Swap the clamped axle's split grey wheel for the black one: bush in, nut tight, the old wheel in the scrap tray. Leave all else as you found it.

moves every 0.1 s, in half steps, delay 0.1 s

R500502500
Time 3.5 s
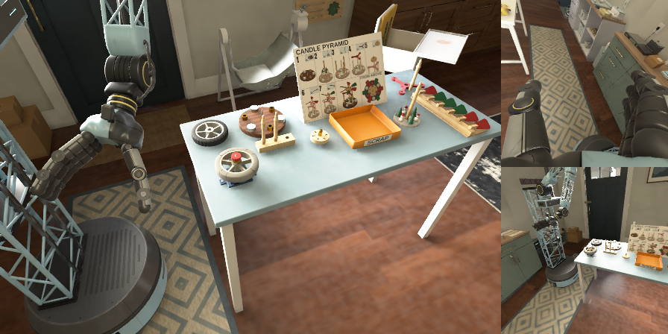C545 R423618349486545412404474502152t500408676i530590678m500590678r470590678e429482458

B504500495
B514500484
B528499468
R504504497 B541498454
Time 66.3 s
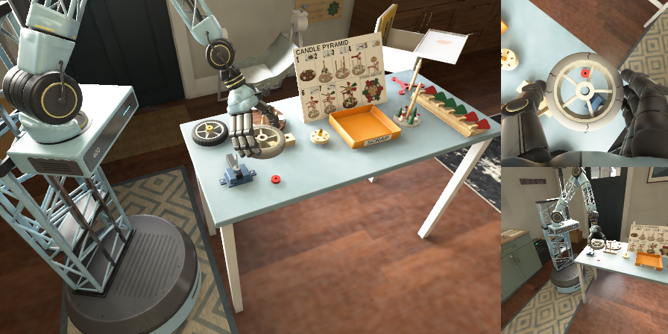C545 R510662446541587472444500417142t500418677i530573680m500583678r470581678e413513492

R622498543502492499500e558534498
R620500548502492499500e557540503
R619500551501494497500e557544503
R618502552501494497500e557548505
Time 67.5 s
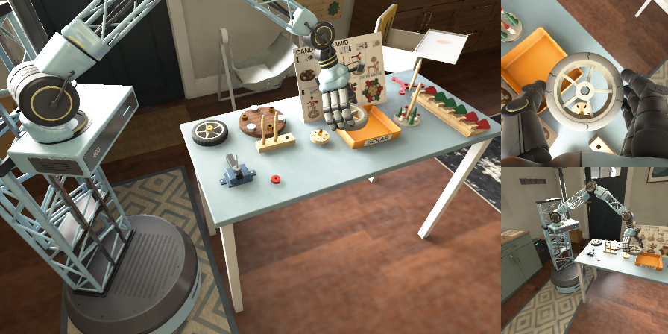C545 R585665482543587477455499411142t500418677i530573680m500583678r470581678e452551496

R587520566503494496500
R575522561501494497500
R565524560501494497500
R555530554503494496500
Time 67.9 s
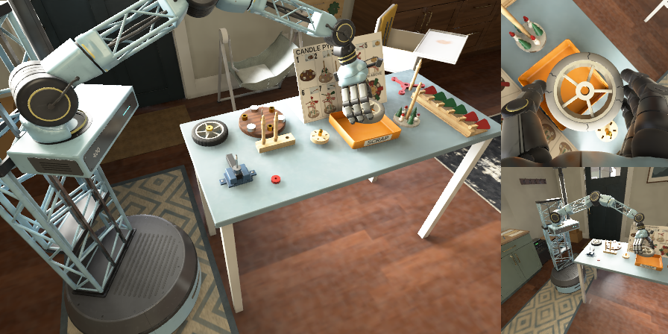C545 R602668494544587478457499410142t500418677i530573680m500583678r470581678e464573494

R542536543503494496500t500513503m500487503
R526542527
R512544514501496497500
R504532503
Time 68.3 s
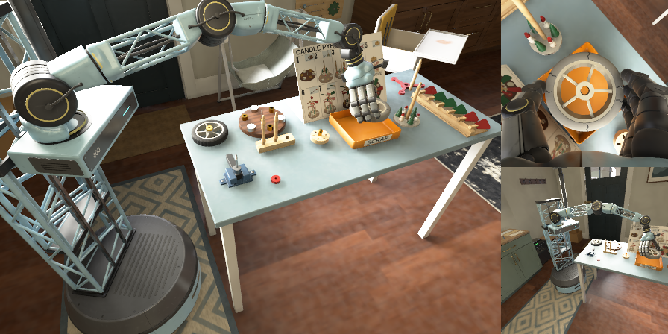C545 R613676506545587480460499408142t500417677i530572680m500583678r470581678e472592490

R501516497
hold
hold
hold
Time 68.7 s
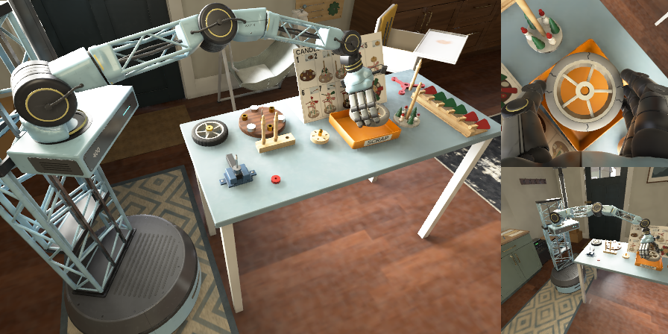C545 R613681506546586481462500408142t500417677i530572680m500583678r470581678e472595490

hold
R494510501
R488522502
R486538503
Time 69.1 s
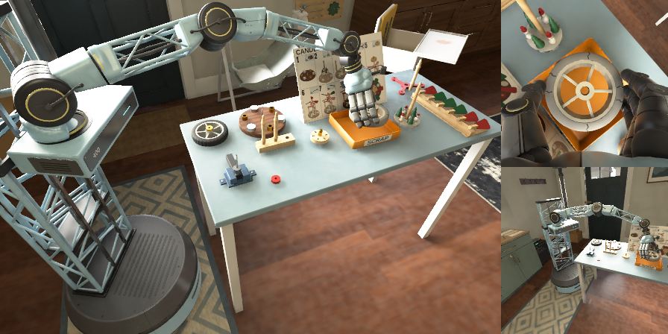C545 R612682506546586481462500408142t500417677i530572680m500583678r470581678e472594490

R491550500
R495554498
R497548499
R498532501
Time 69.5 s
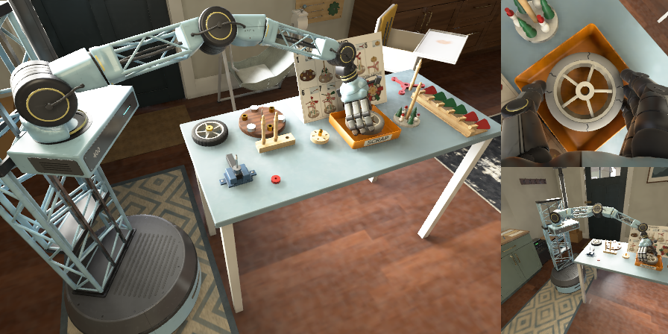C545 R611692506546586481462500408142t500417677i530572680m500583678r470581678e471598492

R500518500500498500500t500509502m500490502r500492502
R500508500t500503501m500497501r500497501
Rt500499500i500501500m500501500r500501500
hold
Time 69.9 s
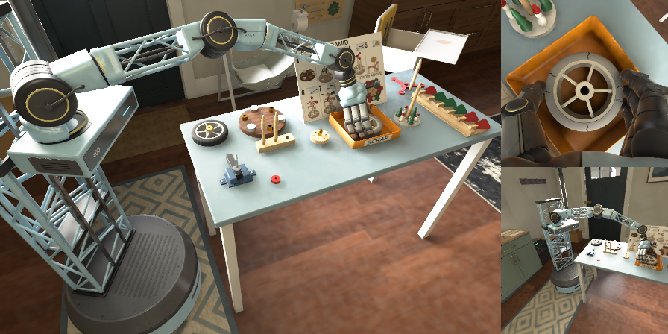C545 R611695506547586481462500407144t500416677i530572680m500583678r470581678e472601492

Ri500502500m500501500r500501500
Rt500500501i500502500m500501500r500501500
R500500500t500498500i500504500m500503500r500503500
R500488500t500493500i500510500m500506500r500506500
R499474498t500492499i500510500r500507500
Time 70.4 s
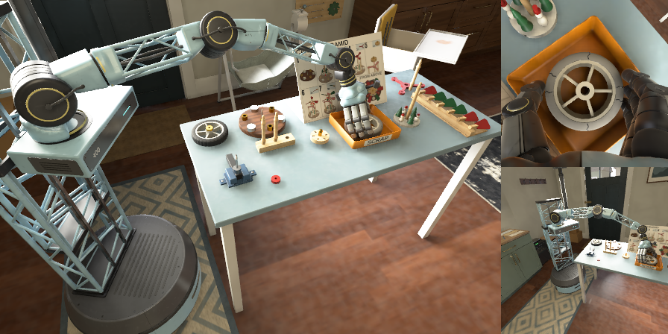C545 R611695506547586481462500407148t500415677i530575680m500586678r470584678e472601492

R499454498t500495499i500511499
R500444500
R500450500i500505499
R498466501i500502499
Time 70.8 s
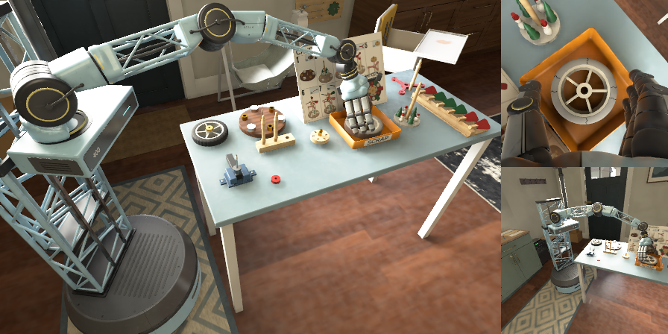C545 R611686506547586481462500407152t500408676i530588679m500591678r470591678e471594492

R500484500
R500496500
hold
hold
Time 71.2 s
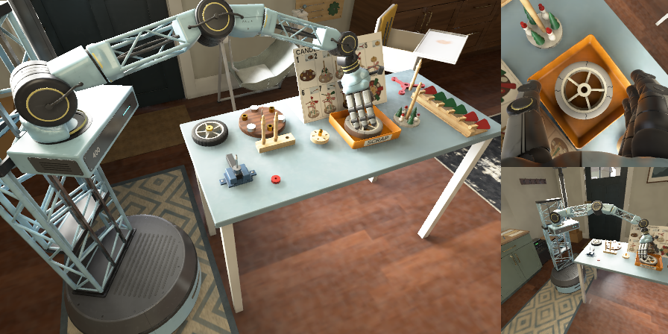C545 R611681506547586481462500407152t500408676i530590678m500591678r470591678e470591492

R477498483501498502500
R457494467501496502500
R438488459499494503500
R430490456498492505500
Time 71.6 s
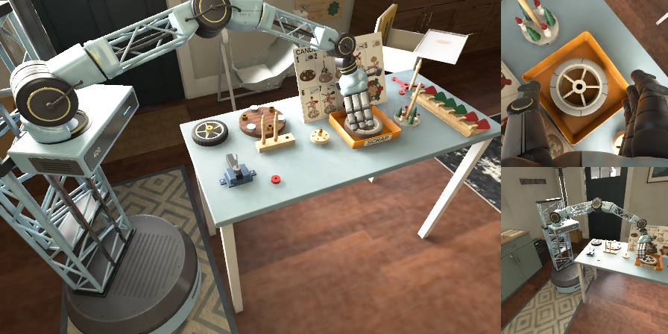C545 R607681503546587482464500407152t500408676i530590678m500591678r470591678e467583494

R426492456498490505500
R414490456500490504500
R402490458501490506500
R391490460499490507500
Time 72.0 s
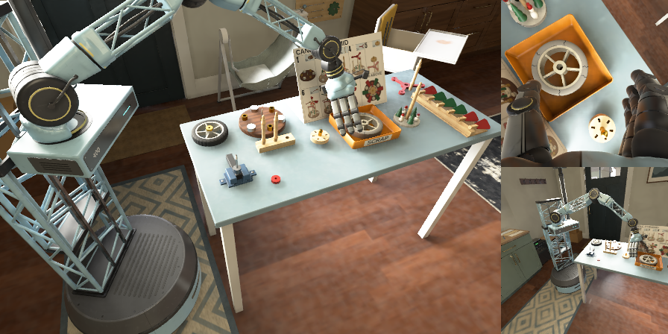C545 R591679494546588485471499404152t500408676i530590678m500591678r470591678e459561495

R383490462498488508500
R374492467499488507500
R371494473499488507500
R370494480499488507500
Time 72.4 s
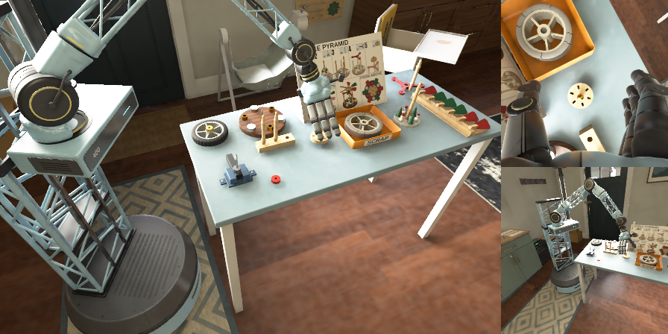C545 R566676486544589489480498402152t500408676i530590678m500591678r470591678e448540490

R370496487499486507500
R368498488500486509500
R370498492499488507500
R369498499499488507500
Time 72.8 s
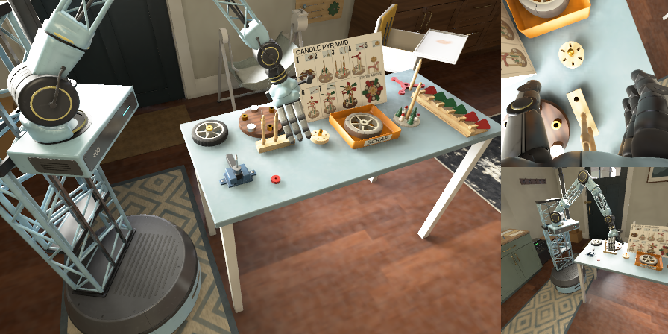C545 R537675482542591494490498401152t500408676i530590678m500591678r470591678e436523484

R369500506499486507500
R371502510501486506500
R372506516501486506500
R372508520501486506500
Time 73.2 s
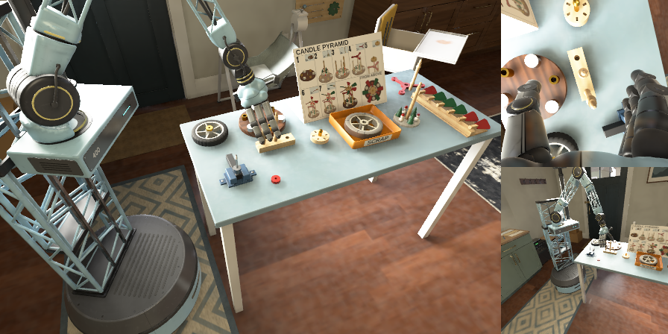C545 R509674483539592498501498400152t500408676i530590678m500591678r470591678e423512480

R373510527501486506500
R376510532500486504500
R380512539500486504500
R390516545500486504500e443490525
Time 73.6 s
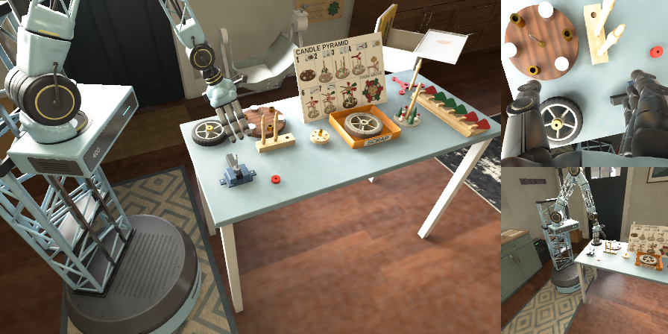C545 R485676488537593502510498401152t500408676i530590678m500591678r470591678e411506480

R409516546502486504500e453496526
R426518543502488504500e470500521
R440524540502488504500e487504518
R455532530500490504500
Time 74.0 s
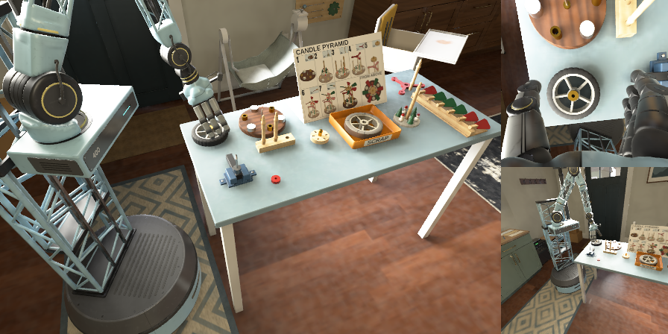C545 R461679498535593507521499402152t500408676i530590678m500591678r470591678e402505486

R476538518
R491536505501498502500
R500520500
hold
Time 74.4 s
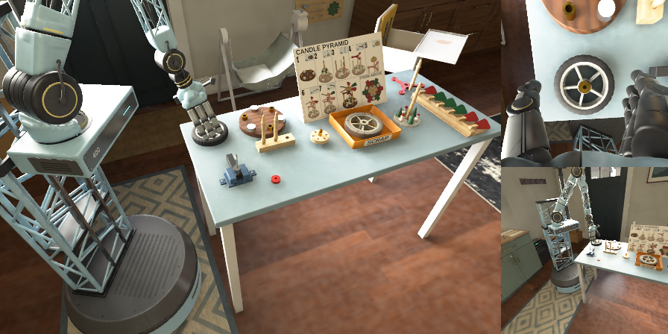C545 R455686503533594508526500403152t500408676i530590678m500591678r470591678e404509492

hold
R500502500
R500506500
R499516498
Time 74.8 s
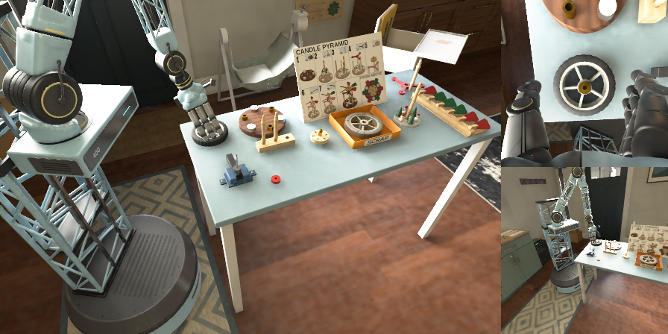C545 R455686503533594509526500403152t500408676i530590678m500591678r470591678e405509492

R499526498
R502538499
R502542499
R500536500
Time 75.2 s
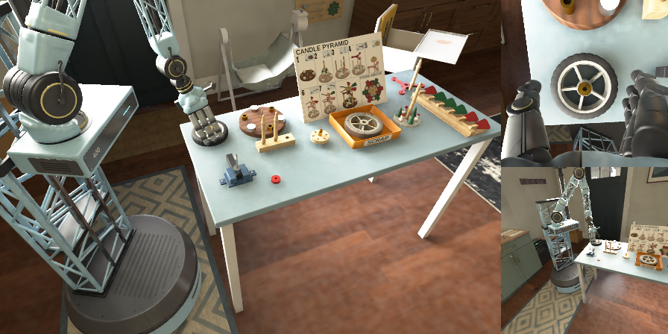C545 R455691502533594509526500403152t500408676i530590678m500591678r470591678e410513495

R499524498t500503500i500497500m500497500r500496500
Rt500507500i500494500m500493500r500493500
Rt500509500i500491500m500491500r500491500
Rt500506500i500496500m500495500r500495500
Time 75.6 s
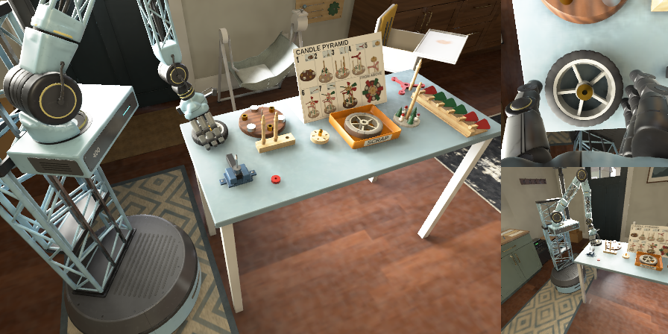C545 R455696502533594509526500403152t500411676i530587678m500587678r470586678e414518498

Ri500496500m500501500r500495500
Rt500501501i500499500m500498501r500499501
R500500500t500514504i500492502m500490502r500492502
R500494500t500528506i500487503m500483503r500485503
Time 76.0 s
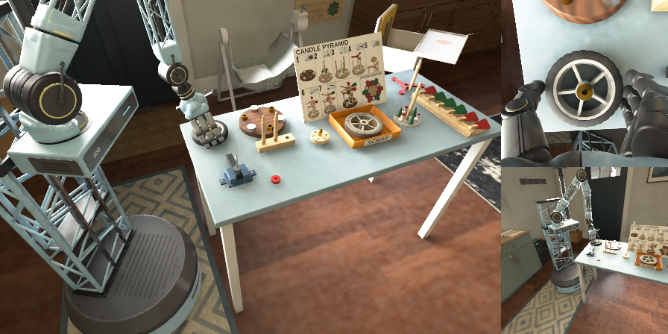C545 R455696502533594509526500403146t500415676i530581678m500584678r470581678e414518498

R500482500t500534505i500484503m500481503r500482503
R499462498t500532505i500489502m500481504
R499450498t500532504i500489502m500480504r500481503
R499448498t500530504m500481504r500482503
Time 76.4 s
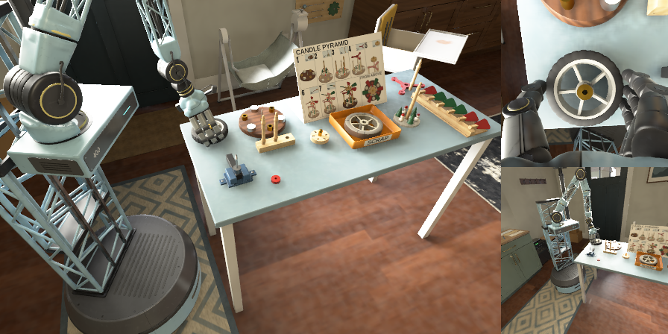C545 R455693503533594509526500403141t500418677i530575680m500582678r470580678e411514495

R500462500t500528503i500490501m500482503r500483502
R501482502t500526503i500491501
R500496500t500525503i500492501m500483503r500484502
Rt500523504i500494501m500485503r500486503
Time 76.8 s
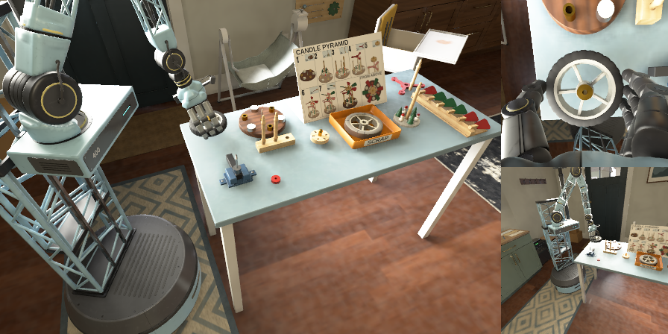C545 R455684502533594509526500403141t500418677i530575680m500582678r470580678e404507489

Rt500520504i500495501m500486503r500488503
Rt500518504i500496501m500487503r500489503
Rt500516504i500497501m500488503
R502494495500504500500t500515503r500490502
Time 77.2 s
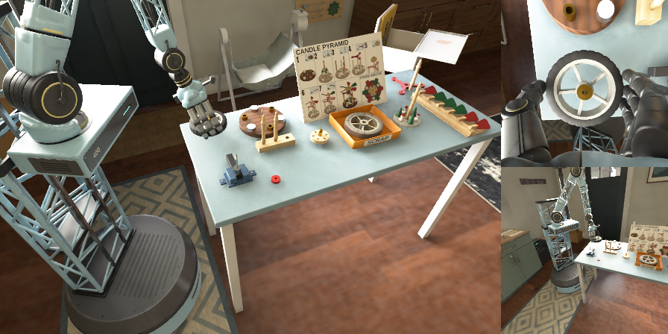C545 R455684502533594509526500403142t500417677i530575680m500582678r470580678e404507489

R509474484500512500500
R517452468499520503500t500517504
R524438448500530504500
R531432435500536504500
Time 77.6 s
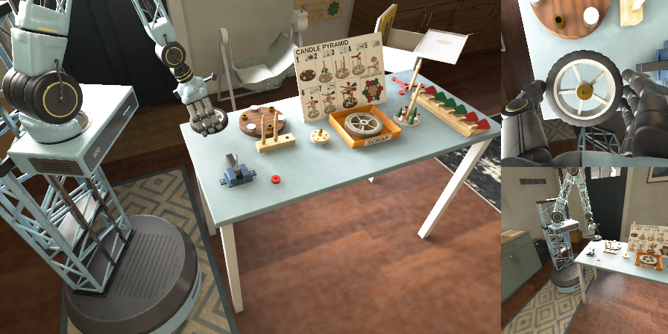C545 R457677498532595505515500401142t500417677i530575680m500582678r470580678e399504486

R534436424499540503500t500518504i500496501m500487503r500489503
R538446420498540501500
R540456416497540499500e468490492
R545464411496540500500t500519503i500495500m500486503r500487502e483496498
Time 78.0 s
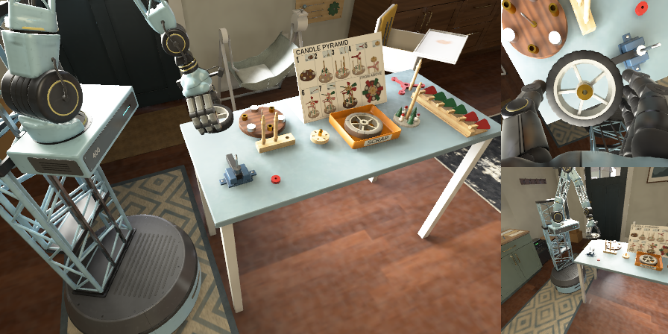C545 R465663481530595497486501401142t500417677i530575680m500582678r470580679e389497477

R545472407497540499500t500520504i500494501e494502506
R544480405496540497500e505508513
R545490407496540497500i500495501r500488502e520514519
R542502415495536496500t500518503i500496501
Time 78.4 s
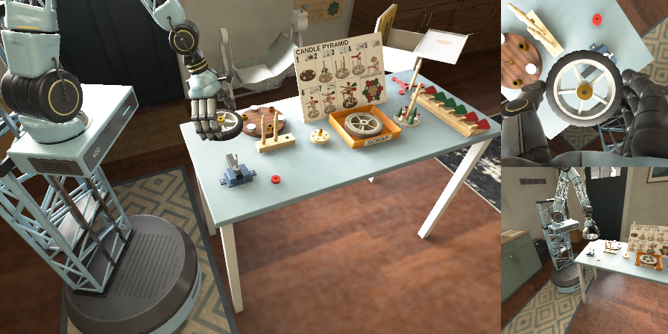C545 R474657462529595488459501409142t500417677i530575680m500582678r470580678e389496476

R533520432495530496500
R522530453496522497500
R510536476499512498500t500517504m500487503r500489503
R502530492499504498500t500516504i500497501
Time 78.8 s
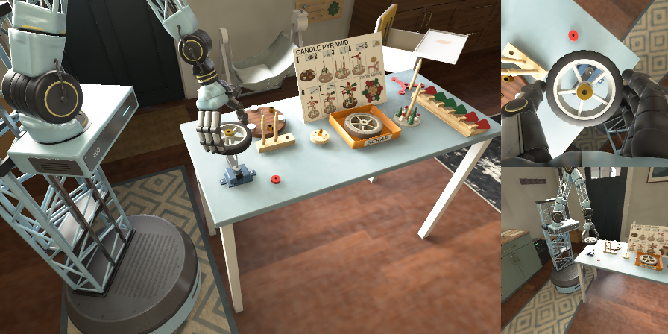C545 R480662449527594481441500419142t500417677i530575680m500582678r470580678e398501480

R499516498t500515503r500490502
Rm500488503
Rt500517504i500496501m500487503r500489502
hold
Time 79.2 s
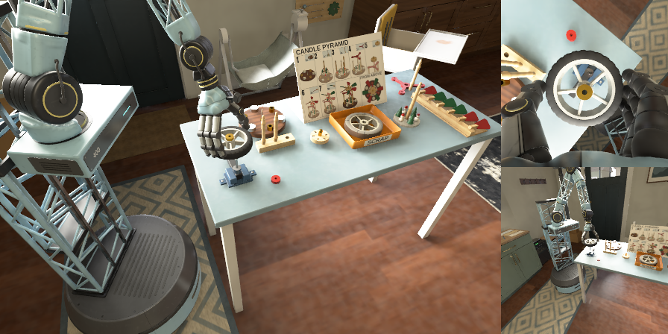C545 R480665449527594480441500419142t500417677i530575680m500582678r470580678e402503482

hold
R503502494
R510504485
R516506475t500518503
R519506469501500502500
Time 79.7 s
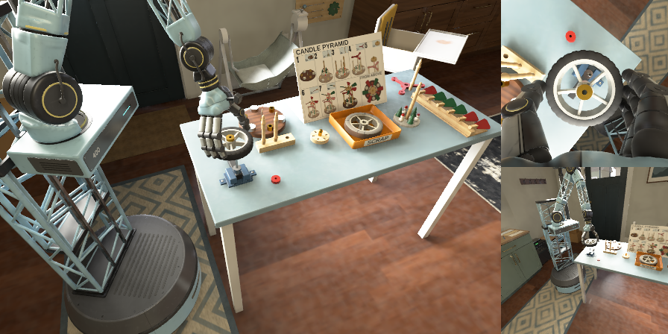C545 R481665447527594480441500419142t500417677i530575680m500582678r470580678e404503481

R516506471
R511506478
R506508490
R501512497
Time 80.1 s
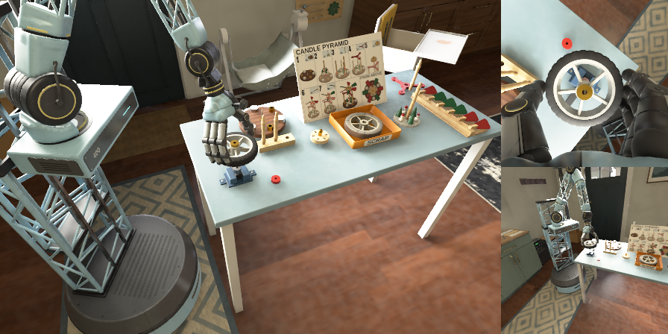C545 R485666442527594480441500419142t500417676i530575680m500582678r470580678e410503476

R500514500t500516504i500497500
R500512500
R500512500
R500514500
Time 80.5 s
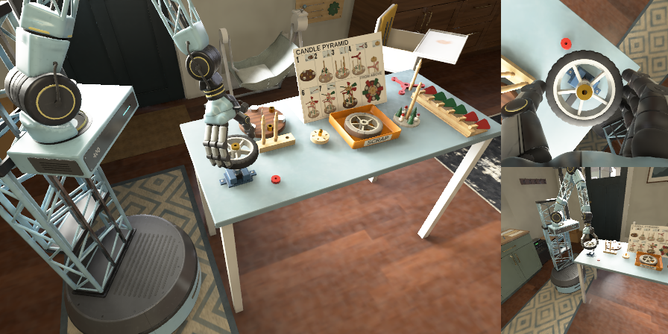C545 R485669441527594480441500419142t500417677i530575680m500582678r470580678e412504476

R500516500
R500516500
R500514500
R498514501
